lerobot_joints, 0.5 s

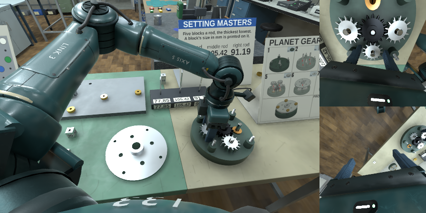R joints -16 134 39 100 -46 96 -146, 382 -291 334, 0 0 -100, 0 100 0, 110. L joints 102 24 -109 99 -81 74 7, 443 64 55, 0 0 -100, -91 -41 0, 62. Torso joints 372. Base. Head 30 43. Camera 101 42 445, 63 37 -69, 51 -86 0
{"right_j1.pos": -15.9, "right_j2.pos": 134.0, "right_j3.pos": 38.5, "right_j4.pos": 99.9, "right_j5.pos": -45.7, "right_j6.pos": 95.7, "right_j7.pos": -146.5, "right_grip.pos": 100, "left_j1.pos": 102.2, "left_j2.pos": 23.6, "left_j3.pos": -109.5, "left_j4.pos": 99.3, "left_j5.pos": -81.1, "left_j6.pos": 73.7, "left_j7.pos": 6.6, "left_grip.pos": 56, "t1.pos": 372.5, "forward.pos": 0.0, "left.pos": 0.0, "turn_left.pos": 0.0, "pan.pos": 30.5, "tilt.pos": 43.3}

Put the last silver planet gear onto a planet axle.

{"right_j1.pos": -15.9, "right_j2.pos": 134.0, "right_j3.pos": 38.6, "right_j4.pos": 99.9, "right_j5.pos": -45.7, "right_j6.pos": 95.7, "right_j7.pos": -146.4, "right_grip.pos": 100, "left_j1.pos": 105.9, "left_j2.pos": 25.4, "left_j3.pos": -106.8, "left_j4.pos": 100.4, "left_j5.pos": -77.5, "left_j6.pos": 77.7, "left_j7.pos": 6.1, "left_grip.pos": 56, "t1.pos": 372.5, "forward.pos": -0.1, "left.pos": 0.1, "turn_left.pos": 0.0, "pan.pos": 30.4, "tilt.pos": 43.3}
